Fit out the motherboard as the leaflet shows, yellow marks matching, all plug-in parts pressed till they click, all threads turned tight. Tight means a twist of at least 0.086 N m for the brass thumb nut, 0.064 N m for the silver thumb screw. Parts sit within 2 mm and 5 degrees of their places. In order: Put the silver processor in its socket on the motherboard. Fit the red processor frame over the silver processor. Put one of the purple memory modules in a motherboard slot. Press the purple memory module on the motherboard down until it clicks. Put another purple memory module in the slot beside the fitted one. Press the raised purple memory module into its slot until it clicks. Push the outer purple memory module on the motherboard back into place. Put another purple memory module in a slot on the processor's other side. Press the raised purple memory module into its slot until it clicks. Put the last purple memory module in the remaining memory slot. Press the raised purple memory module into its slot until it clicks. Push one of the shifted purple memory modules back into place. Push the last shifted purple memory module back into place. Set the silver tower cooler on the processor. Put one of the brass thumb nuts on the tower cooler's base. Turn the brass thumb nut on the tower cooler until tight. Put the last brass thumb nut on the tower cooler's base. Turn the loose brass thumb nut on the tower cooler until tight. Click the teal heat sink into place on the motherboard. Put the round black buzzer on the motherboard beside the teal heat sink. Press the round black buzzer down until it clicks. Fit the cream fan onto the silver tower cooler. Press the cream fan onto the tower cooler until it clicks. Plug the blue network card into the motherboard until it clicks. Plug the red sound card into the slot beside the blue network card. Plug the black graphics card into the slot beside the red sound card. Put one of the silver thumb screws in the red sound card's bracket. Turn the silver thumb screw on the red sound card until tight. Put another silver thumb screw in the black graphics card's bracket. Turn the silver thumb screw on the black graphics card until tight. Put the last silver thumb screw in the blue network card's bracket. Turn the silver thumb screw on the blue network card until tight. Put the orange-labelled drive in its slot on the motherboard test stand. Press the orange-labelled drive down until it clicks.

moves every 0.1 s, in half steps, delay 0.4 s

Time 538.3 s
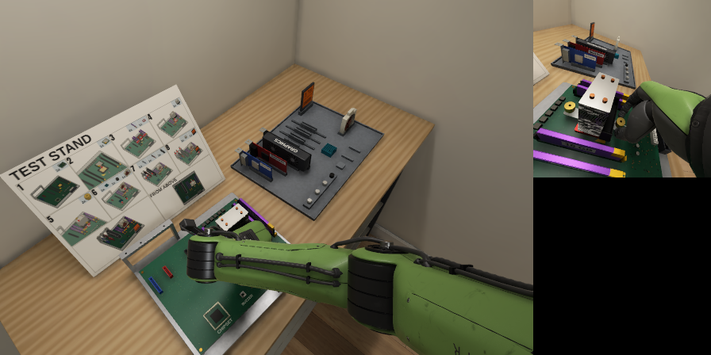C551 R486670335489597521580496560010t513529624i517565625m507543573r490540565e534597285

R500500500498482500500
R500500500500494500500
hold
hold
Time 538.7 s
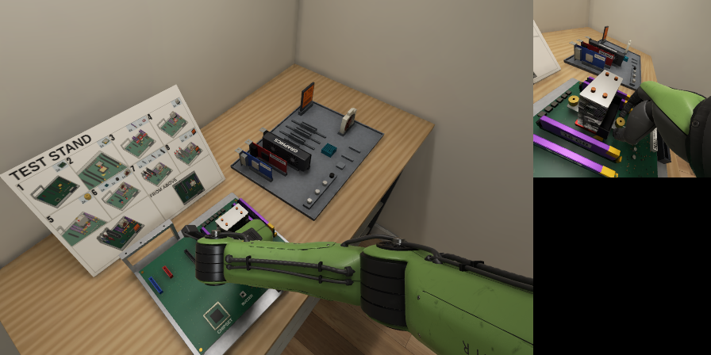C551 R486670335488598517569496572013t515527624i515566625m507543574r490540566e540597286

R500500500
R498500500t500504500i500496500
R498500500i500495500
Rt500504500i500495500
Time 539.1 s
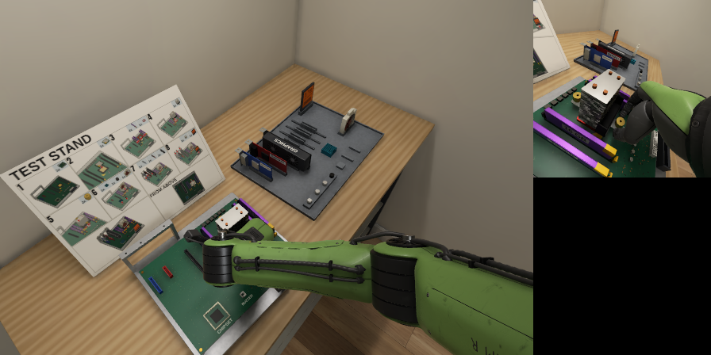C551 R486670336487598515563496578013t515527624i515566625m507543574r490540566e542597287

Rt500504500i501495500
Ri500499500
Rt500499500i500498499
Rt501512496i502485495m500500499r500500499
Rt503525490i505473488m500500497r500500497
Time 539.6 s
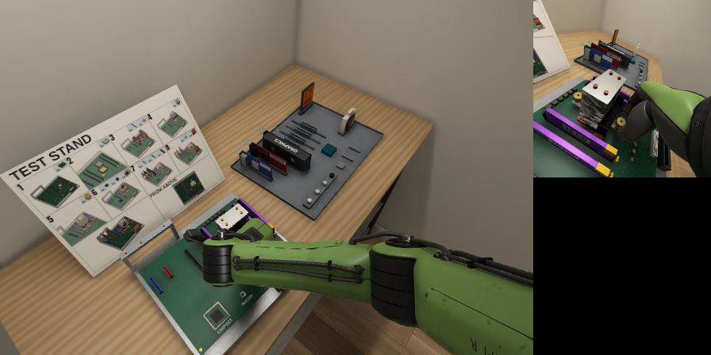C551 R486670336487598515563496577007t515531624i515562626m507543574r490540566e542597287

Rt504534484i507465482
Rm500500497r500500497
Rm500500497r500500497
Rm500500497r500500497
Rm500500497r500500497
R500500500500502500500
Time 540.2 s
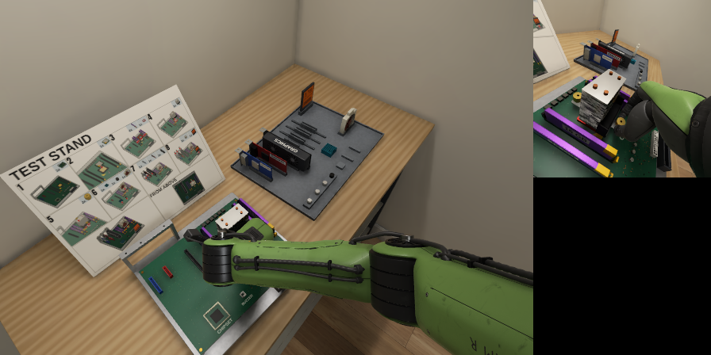C551 R486670336487598515563496577003t515533624i516559625m507544572r490540564e542597287

R498500500500510500500m500500497r500501497
R498500498502520500500
R498500498502524502500t505533484m500500497
R500500498502526502500m500500497r500501499
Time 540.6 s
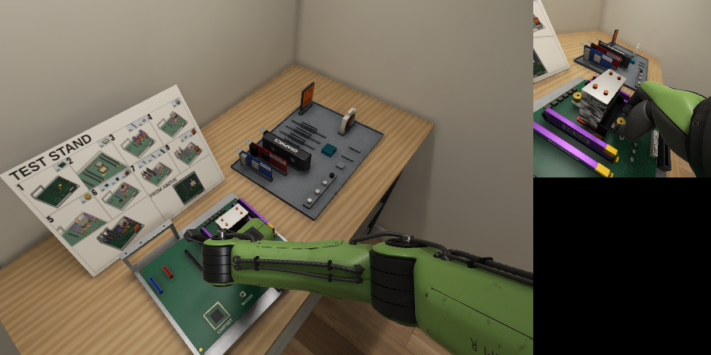C551 R486670336487598515563496577003t515534624i516559625m507544568r490540560e542597287

R500500498502526502500
R500500498502526500500t508532484m500501498r500501499
R500500498502526500500
R500500496504524500500
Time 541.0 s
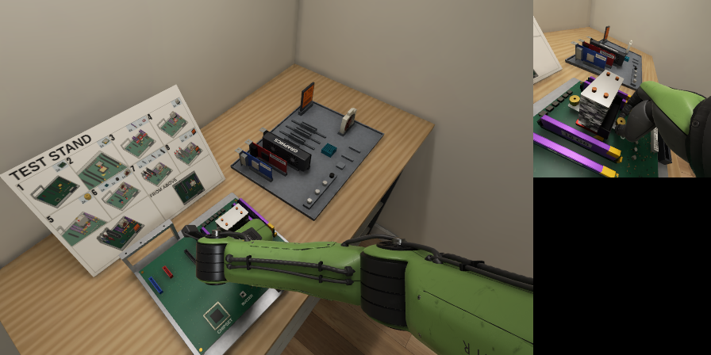C551 R486670336488598517572496569003t513534623i516559625m507544565r490541557e538597286

R500498496502516500500
Rt511531485r499501499
hold
Rt513532485r500501500
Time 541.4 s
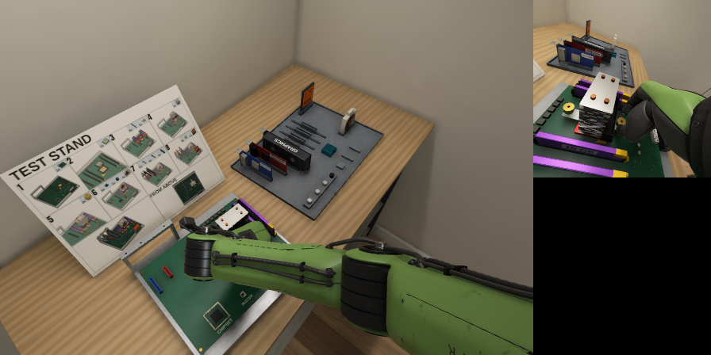C551 R486670336491597521584496554002t511535623i517559625m507545562r490542556e531597284

R500498498
hold
hold
hold
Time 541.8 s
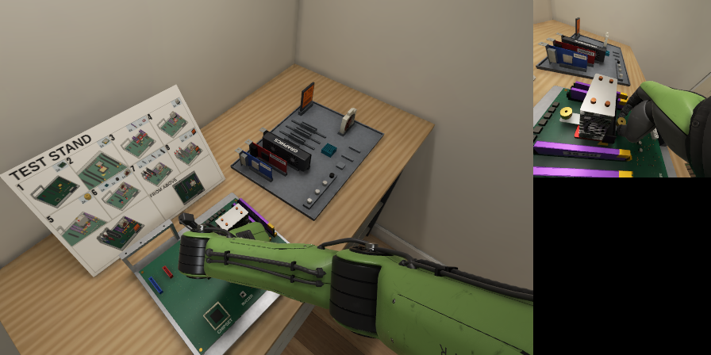C551 R486670336492597522587496548002t510535623i517560625m507545562r489543555e529597284

Rt508528488i505471486
Rt502512496i501488496
Rt498499500i501501500
Rt498498500i501502500
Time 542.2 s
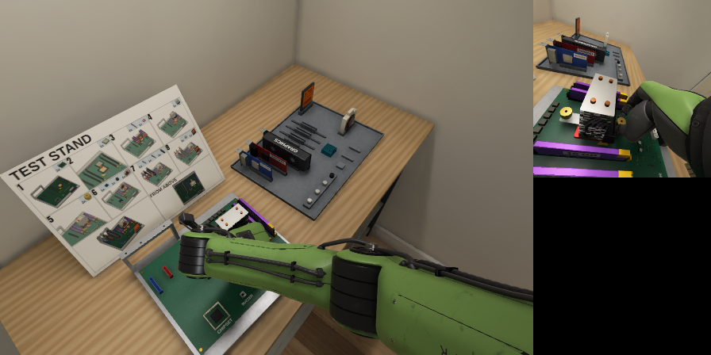C551 R486670336492597522587496548003t513534623i517560625m507545562r490543556e529596284

Rt498497500i500503500
Rt499497500i500503500
Rt500496500i499504500m500499504r500498504
Rm500499506r500497506
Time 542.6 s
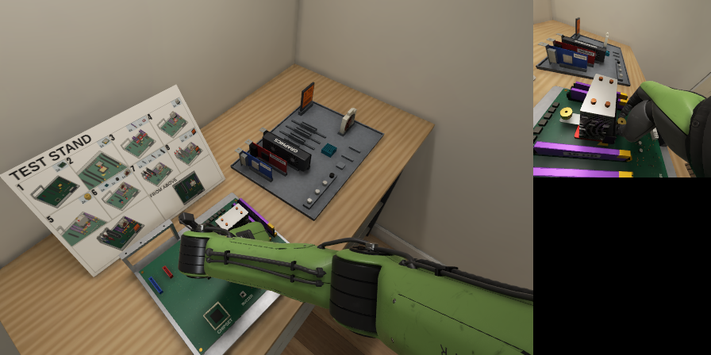C551 R486670336492597522587496548004t515533624i516561626m507545562r490543556e529596284

Rt501498501m499500506r500497507
Ri499500500m499500506r500499505
Rm500500502r500500504
Rt501500500m500500502
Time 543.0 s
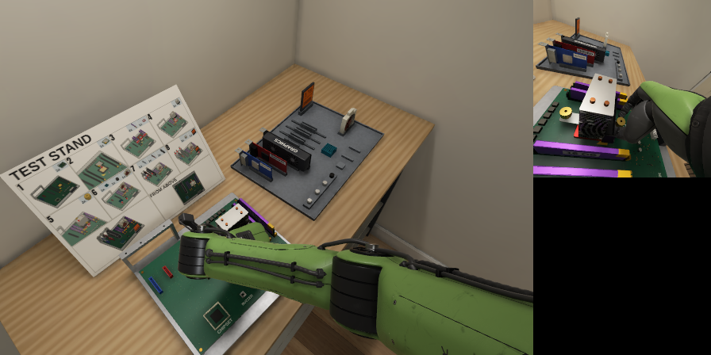C551 R486670335493597522587496548010t513530624i517565626m507544563r490543557e529597284

Rm500500502
hold
R500486500502500500500m500500502
R500468500504500498500m500500502
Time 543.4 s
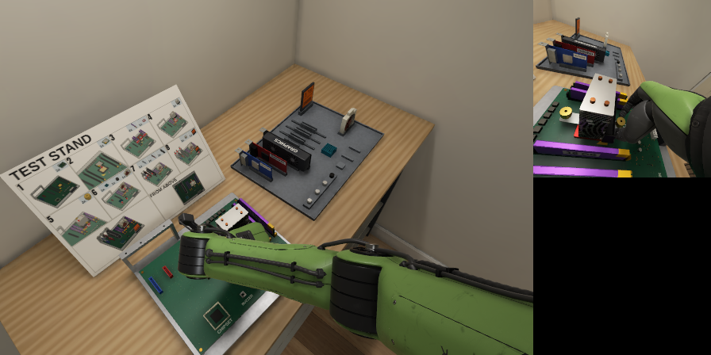C551 R486670335492597522587496548013t514528625i515567626m506544570r490540565e529597284

R500446498506500494500t501499500m500500502
R500430498508500492500
R500446498
R502478500
hold
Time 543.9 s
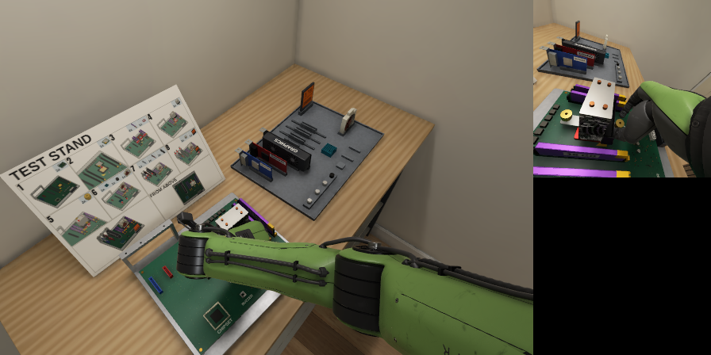C551 R486667336493597524587494548012t514528624i515567626m506543573r490540566e530596285

R500500500
hold
Rt500498501i500504501m500500503
Rt499487502i500516502m499500516
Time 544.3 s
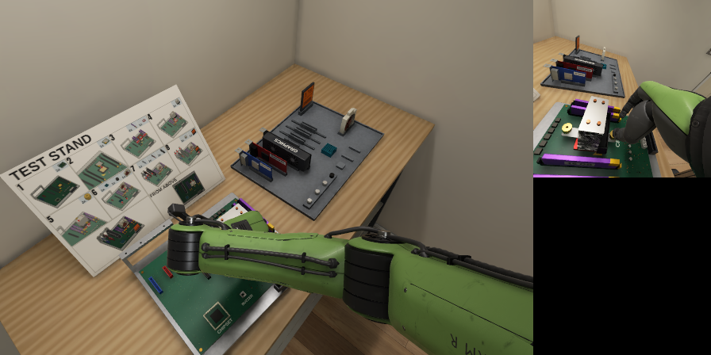C551 R486657335496596528587490548013t515527624i515567626m506543574r490540566e533595288

Rt500474501i503526501m498518538
Rt500467498i506530498m497546546
Rt501474497i506522497m499555531
Ri506513497m502542511
Rm503523500
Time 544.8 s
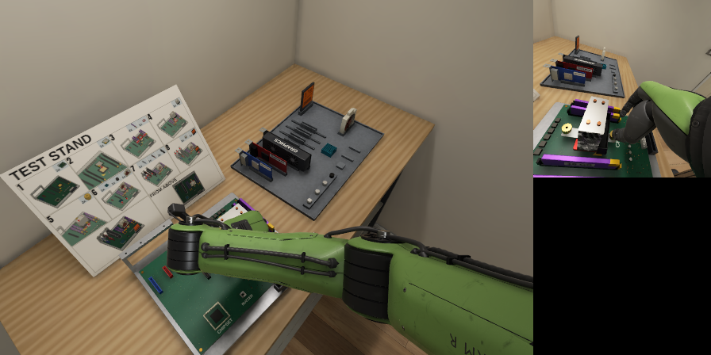C551 R486657336496596528587490548016t515525625i515569627m506543576r490540566e533595288

hold
Rt500499500
R500496500t500506501i500497501m500497500
R500466500504498498500t500511501i500489501m500488500
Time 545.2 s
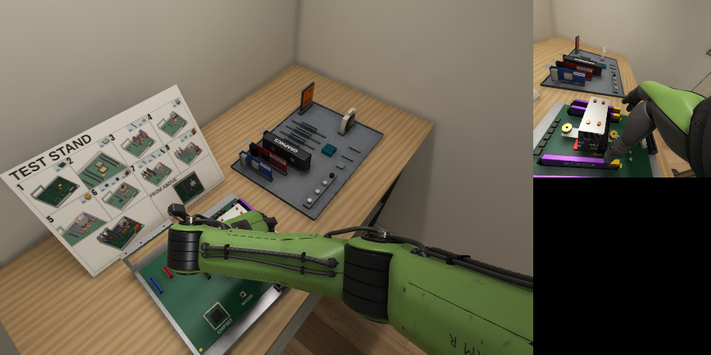C551 R486657336496596528587490548096t515489624i522604625m504597626r490540566e533595287

R500426500508498496500t500514501i500489501m500487500
R502412500514492499500t500511501i500489500m500487501
R502420502518484505500i500489499m500488500
R493436518519482513500i500489500m500488500
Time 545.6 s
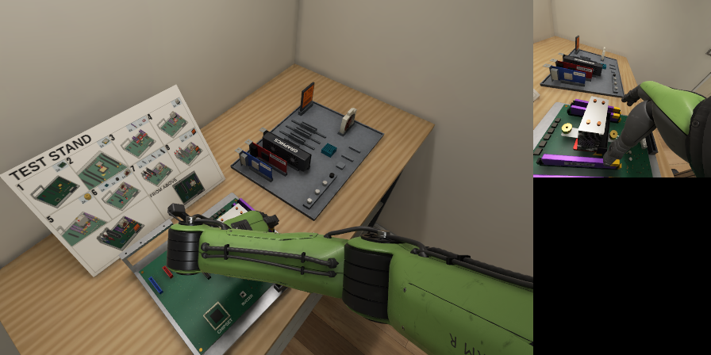C551 R486657335496596528587489548096t515489623i524605624m506606625r490540566e533595288

R480448541521484519500t499501498i500489500m500490500
R469462567519484521500t499507499i500494500m500495500
R466476582517484521500t500509500i500496500m500497500
R476490589515482517500t501500500
